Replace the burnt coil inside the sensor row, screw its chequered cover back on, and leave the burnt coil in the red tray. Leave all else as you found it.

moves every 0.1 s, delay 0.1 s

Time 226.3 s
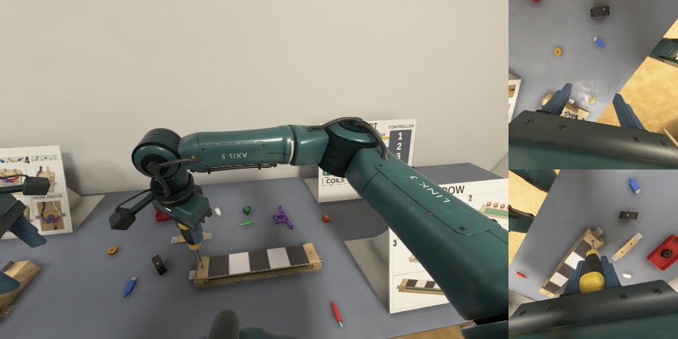C535 R466586307501600502422500562029e539534317 L397580286500600500545500411076e368540219 E492534

R501503501500558500500
R500503501500558500500
R500503501500558500500
R500503500501558500500
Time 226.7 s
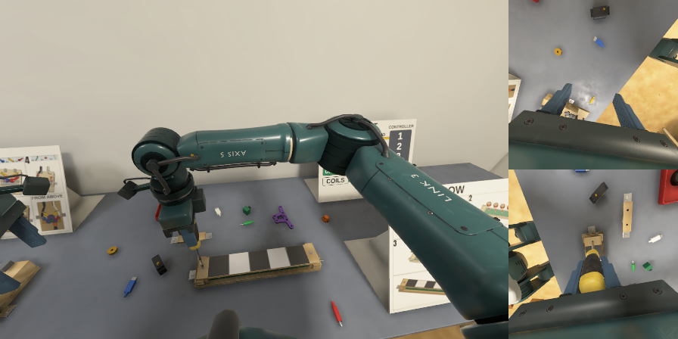C535 R466586307502600500494500600029e539532317 L397580286500600500545500411076e368540219 E492534

R500503500501558500500e501492499
R500503501501558500500
R500503501500558500500
R500503501500555500500
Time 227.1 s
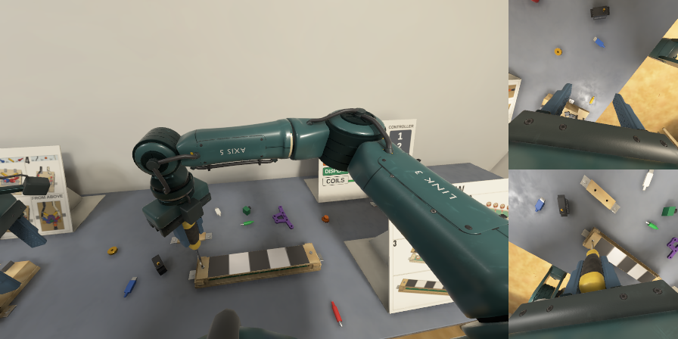C535 R466586307502600498569500573029e539530317 L397580286500600500545500411076e368540219 E492534

R500503501501537499500
hold
hold
R501503501500503500500
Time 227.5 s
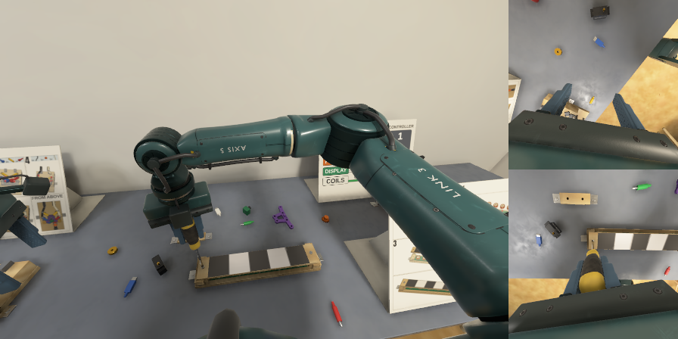C535 R466586307502600498592499540029e539529317 L397580286500600500545500411076e368540219 E492534

hold
R501503501 L502499501500500499484
R501502501501501499500 L515496503501502495500
R501500501501499499500 L530492506502504490500
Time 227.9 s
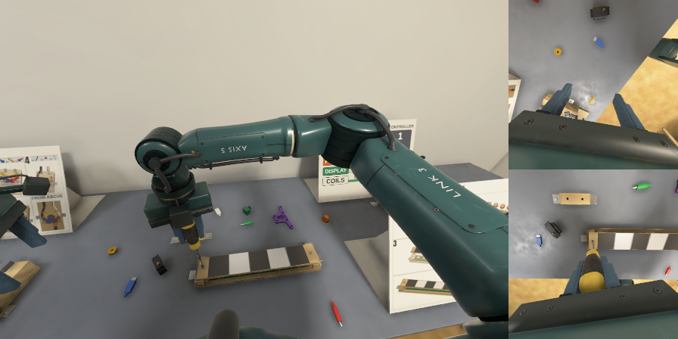C535 R466586307501600498592500540029e540529317 L398580286501600500545500411071e368540220 E492534

R501490501 L547488509502506485500
R502480501500500501500 L559484512503507481500
R504473500500502505500 L566481512505508479500
R508477498498504511500 L568480512506508478500
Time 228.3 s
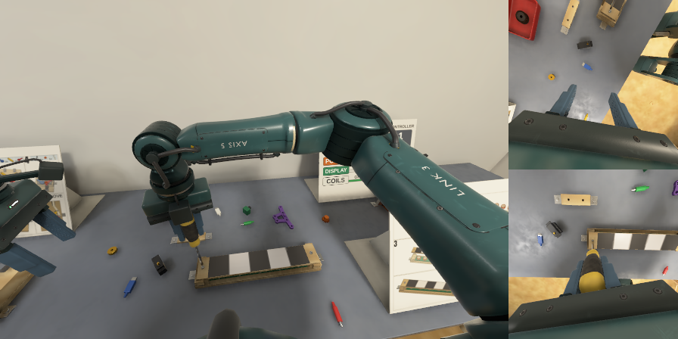C535 R466582307501600498591500541029e540527316 L416575290520598503537495407060e368538225 E492534

R512481496497507518500 L568479513506507478500e504488523
R515484495495508523500 L567479513507507478500
R517485495494508524500 L565479512508507479500
R517485495493508524500 L560481511507506480500
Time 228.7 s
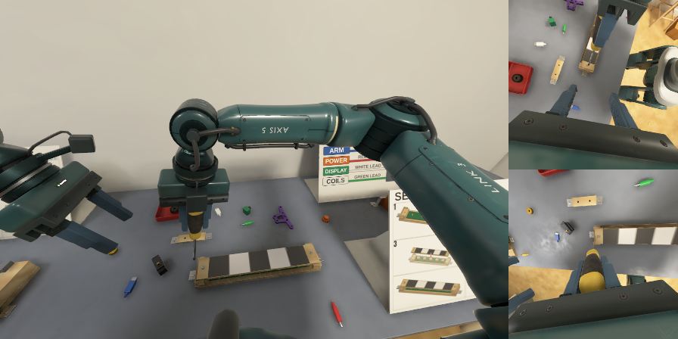C535 R471574305477597495592524532029e558528319 L444566296549587508525495403060e370533235 E492534

R516485495493508524500 L548484509506505484500
R515485496493507522500 L534488507505503488500
R512488497494505517500 L518494503503502493500
R508492497496503511500
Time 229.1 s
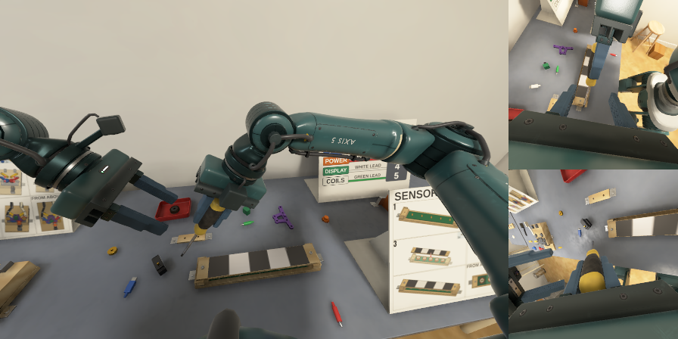C535 R478567304444582490580557518029e582537317 L464560301568573512517500401060e372532245 E492534

R503496498498502506500
L499500501
R500500500
L500500500
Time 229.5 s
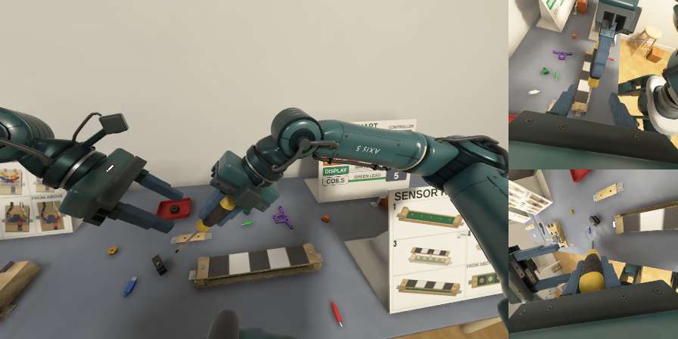C535 R480565303435575488574566513029e589540314 L465559301570571512516500401060e372533246 E492534

L501502500
L508509501
L516517502e505497512
L520521503
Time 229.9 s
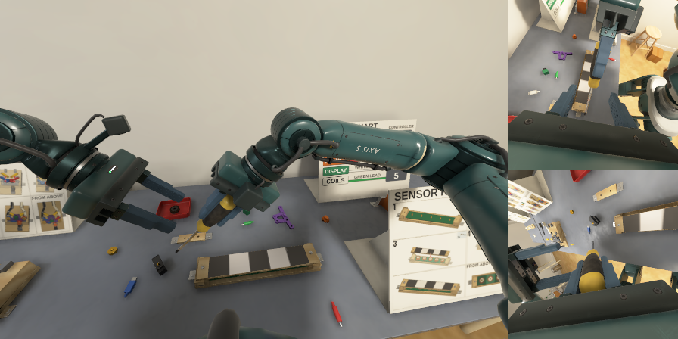C535 R480565303436576488574565513029e589540314 L468562302570571512516500401060e373532249 E492534

L521521503501500500500
L519520502
L515516501
L509509501
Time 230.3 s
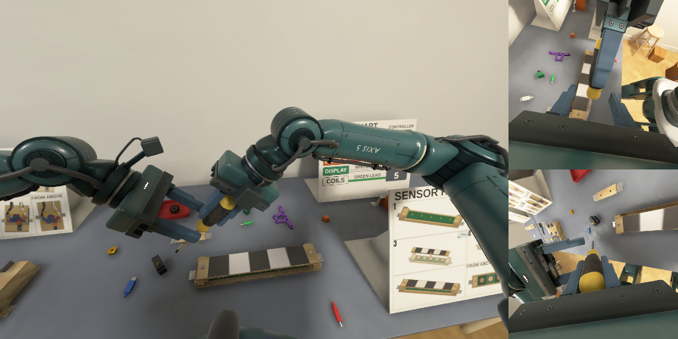C535 R480565303436576488575565513029e589540314 L476570303570571512516501401060e376532256 E492534

hold
hold
L499500500500500500460
L500500500500500500460
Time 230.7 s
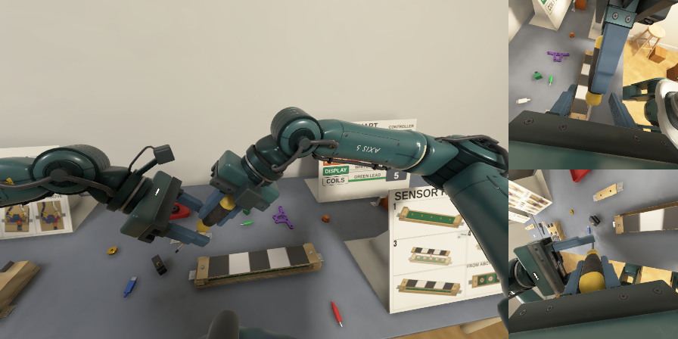C535 R480565303436576488574565513029e589540314 L477572303570571512516501401060e376532256 E492534

L500500500500500500460
L500500500500500500460
L500500500500500500463
hold
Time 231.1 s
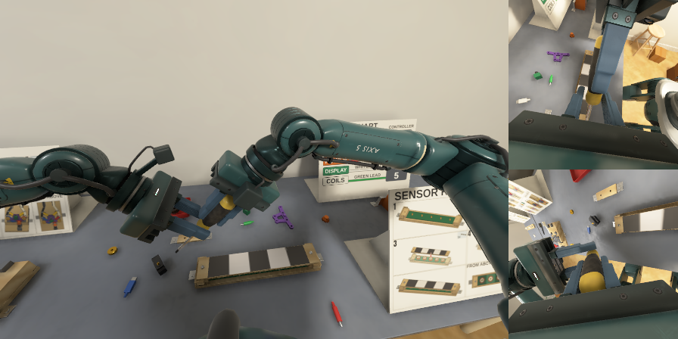C535 R480565303436576488574565513029e589540314 L477572303570571512516501401028e376532256 E492534

hold
hold
R500500500500500500535
hold
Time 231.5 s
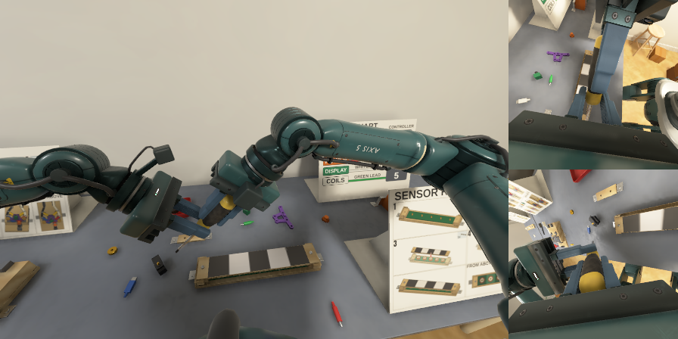C535 R480565303436576489575565513029e589540314 L477572303570571512516501401026e376532256 E492534

hold
hold
hold
hold
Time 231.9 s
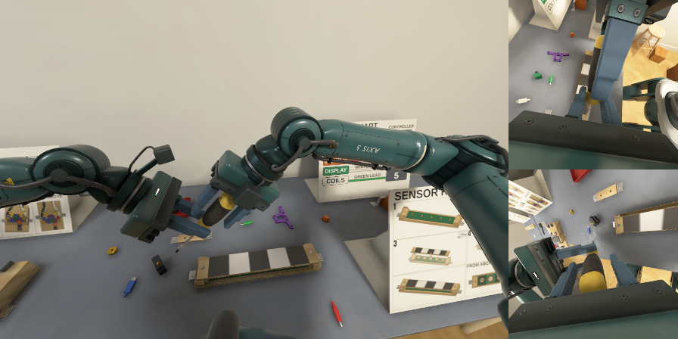C535 R480565303436576489574565513064e589540314 L477572303570571512516501401026e376532256 E492534

R504496501
R511487502
R519477503
R526470504
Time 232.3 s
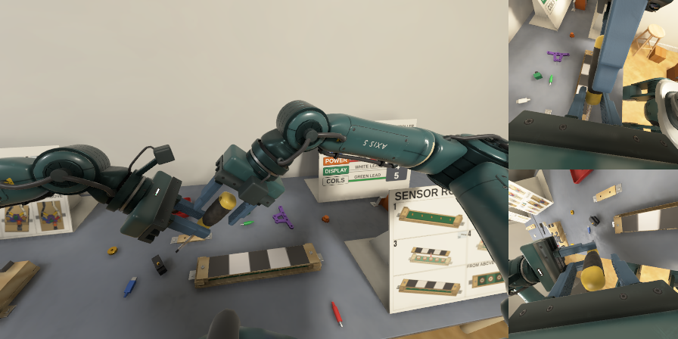C535 R484560304435576489574566513064e592538313 L477572303570571512516501401026e376532256 E492534

R529467505 L500502499503504502500
R530466505 L501507497509511505500
R526470504 L502512495517520509500
R519477503 L503517493523528513500
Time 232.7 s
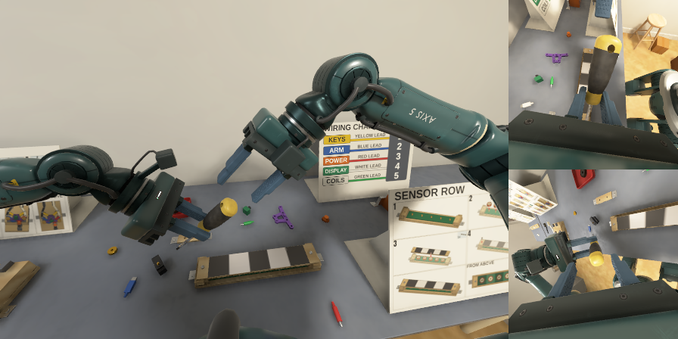C535 R496546306435575489574566513064e601535307 L478575302566574511500514401026e377533258 E492534

R511486502 L503520491526534515500e509496515
R505494502 L503521490525537515500e512495517
L503520491524538515500e513496518
R500500500 L503521491523540515500e516497520
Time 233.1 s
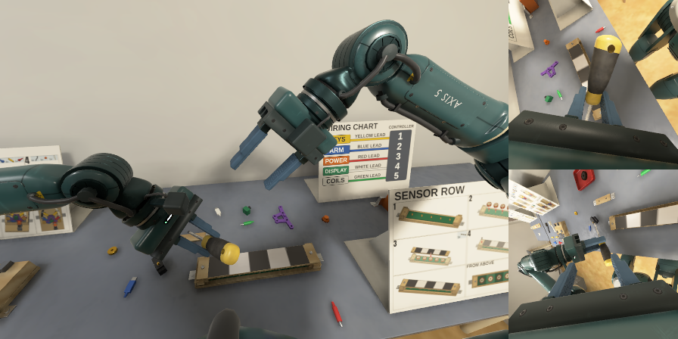C535 R499542307436576488574566513064e602534306 L479583298552585509446541426026e381531266 E492534

L503521490521541515500
L503521490519542515500
L503520491517543514500
L503520491515544514500e520497521
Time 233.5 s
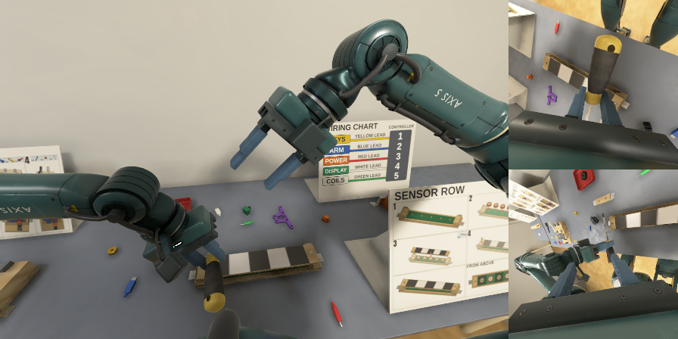C535 R499542307436576488574565513064e602533306 L480591295538592506411539477026e387531272 E492534

L503520491513544514500e525495522
L503520490511545514500e526497522
L503520490509545513500e525498520
L503520491507546512500
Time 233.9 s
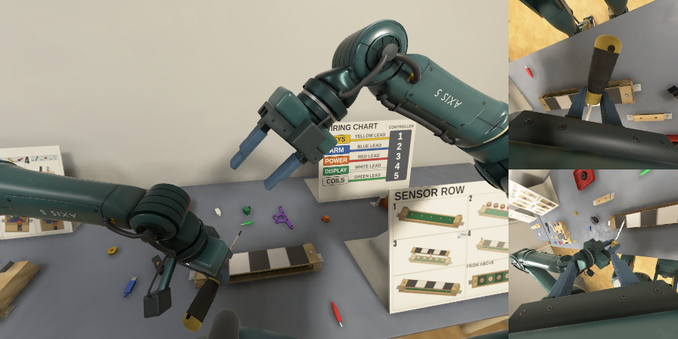C535 R499542307436576488575565513064e602533306 L482601290519598503415515551026e399530284 E492534

L503520491505546512500
L503522490503546513500
L502530492502538510500
L501542495501524506500e523520513
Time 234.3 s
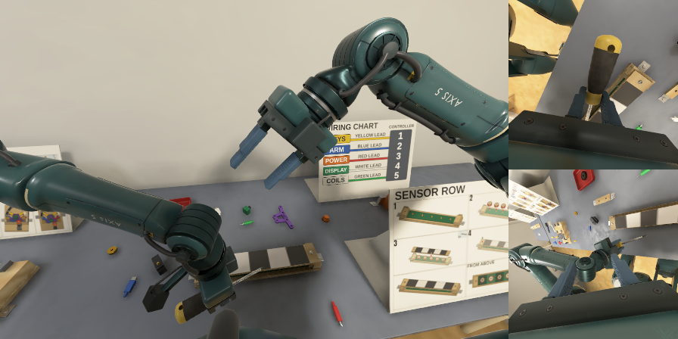C535 R499542307436576488574565513064e602533306 L483611287502600500462501592026e411532292 E492534

Re501497499 L500543498500512503500e516522509
L500533499e509519505
L500522499e504513503
L500515499
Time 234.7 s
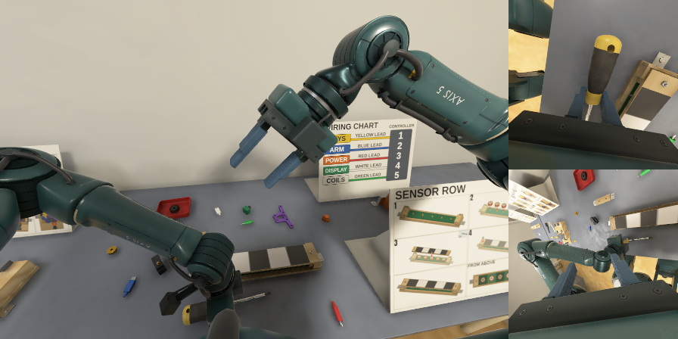C535 R499542307436576488575565513064e602533306 L483626286500600500472500596026e416540295 E492534

L500509500
L500506500
hold
L500499500
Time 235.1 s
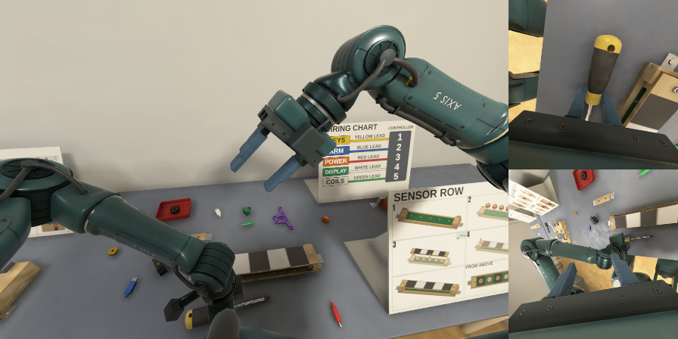C535 R499544307436576488574565513064e603533306 L483630286500600500472500596026e417543296 E492534

hold
hold
L500500500500500500530
hold
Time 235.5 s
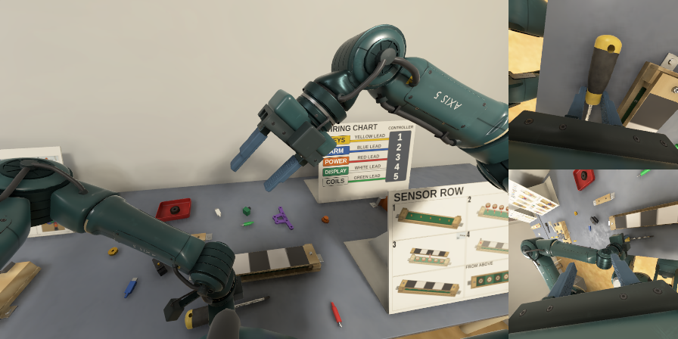C535 R499543307436576488574565513064e603533306 L483630286500600500471500596026e417543296 E492534

hold
hold
hold
hold
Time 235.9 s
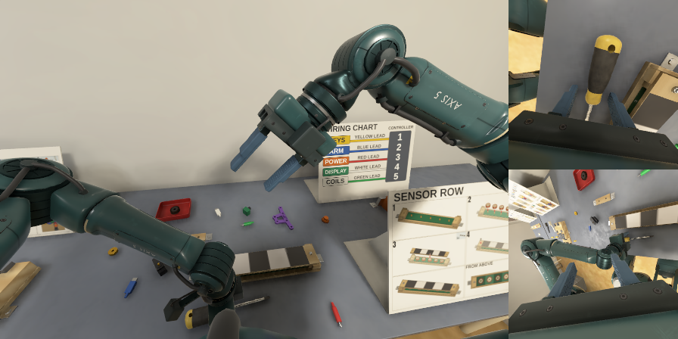C535 R499543307436576488574565513064e603533306 L483630286500600500472500596056e417543296 E492534

L500498500
L500489500
L500478500
L500469500
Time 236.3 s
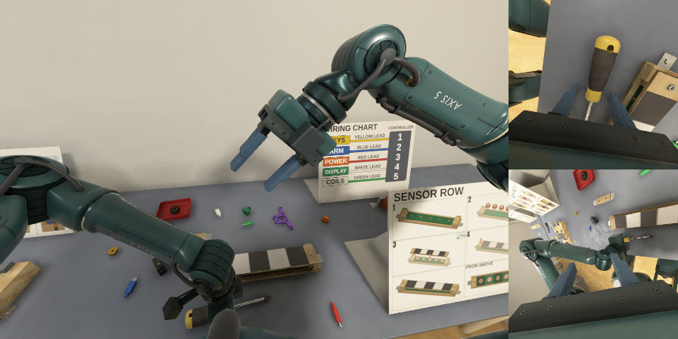C535 R499543307436576488574565513064e603533306 L483627286500600500471500596056e416542295 E492534

L500464499
L501462493
L502463487
L503464480
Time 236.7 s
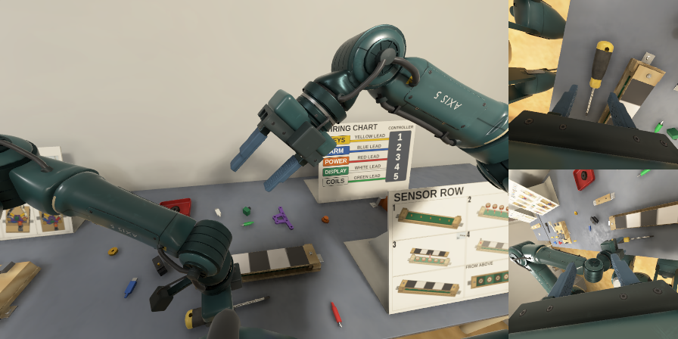C535 R499543307436576488574565513064e603533306 L484610283500600500472500596056e414531293 E492534

L504466475
L503474478e505482497
L502482485e504486497
L501491492e502492498
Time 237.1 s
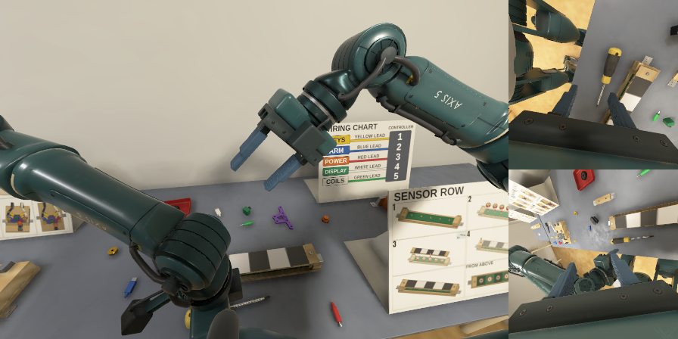C535 R499543307436576488574566513064e603533306 L485598275500600500472499596056e415524293 E492534

hold
hold
hold
hold
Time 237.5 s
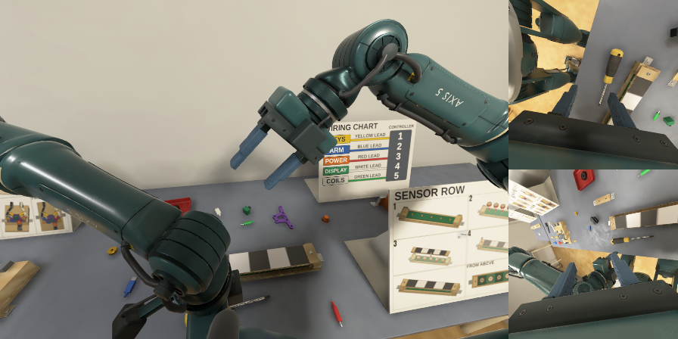C535 R499542307436576488574566513064e603533306 L485597274500600500472500596056e416521292 E492534

hold
hold
hold
hold
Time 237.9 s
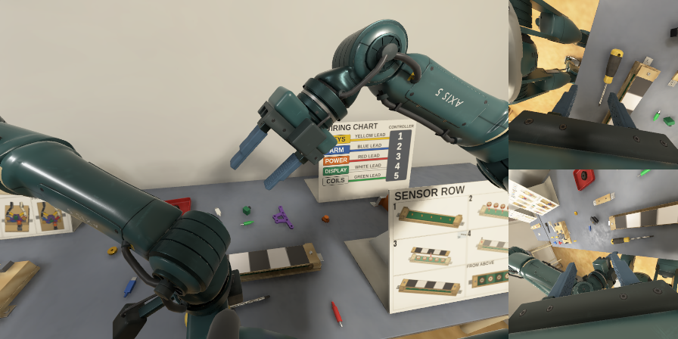C535 R499543307436576488574565513064e603533306 L485597274500600500472500596056e416521292 E492534

hold
hold
hold
hold
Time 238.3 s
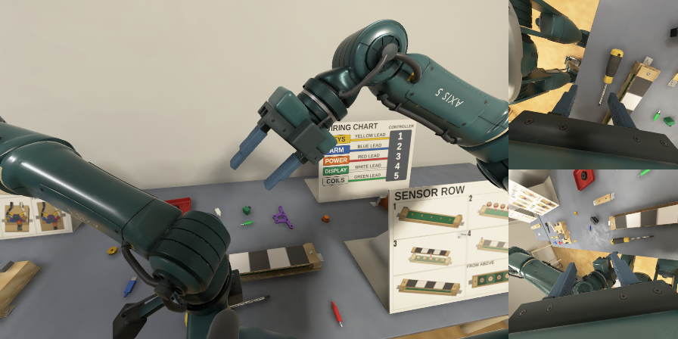C535 R499543307436576488574565513064e603533306 L485597274500600500472500596056e416521292 E492534

done
